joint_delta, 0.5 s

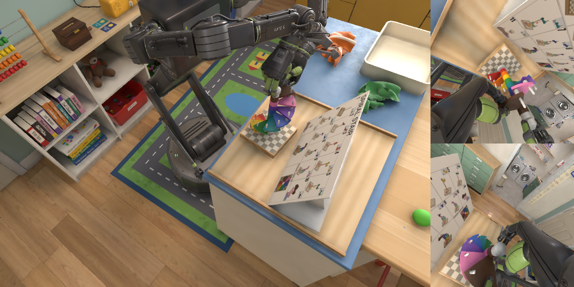R joints 114 -10 -104 76 107 -115 162, 420 40 1036, 0 0 -100, 13 -99 0, 34, tips 14 22 124, 24 72 125, 5 71 125, -10 42 57, -22 41 51. L joints 103 66 -118 119 136 -37 113, 396 102 985, 4 -100 0, 0 0 100, 2, tips 15 -35 125, 25 -52 126, 6 -53 124, -10 -42 56, -22 -42 51. Torso joints 393. Base. Camera 786 -518 1713, -43 33 -84, 67 74 -6

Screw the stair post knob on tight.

R512646550792243684088504t501498500i499501500m501503500r500498509l502497507 L500500500500499501500498t502483494i497508497m499504498r500500500l501500500 B500500500
